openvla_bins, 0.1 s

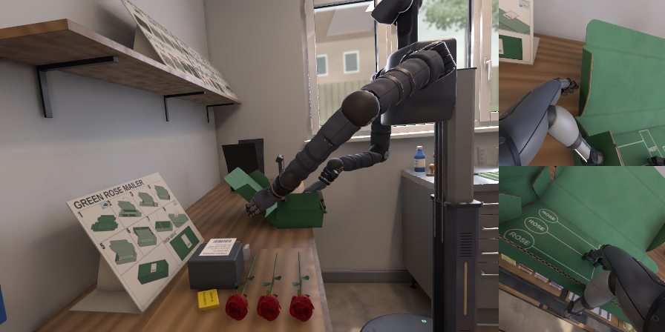R 278 198 1301, 3 100 5, -99 2 13, 96, tips 15 -8 124, 21 103 125, 4 115 123, -12 103 121, -28 99 105. L 69 151 1136, 20 51 83, 97 -22 -9, 96, tips 15 22 117, 21 -116 118, 4 -116 120, -13 -117 116, -28 -113 96. Base. Camera 393, -8 -99 -13

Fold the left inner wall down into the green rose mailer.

128 128 128 128 128 128 231 128 128 128 128 128 128 128 128 128 128 128 128 128 128 128 128 128 129 128 128 128 255 128 128 128 128 128 128 128 128 128 128 128 128 128 128 128 128 128 128
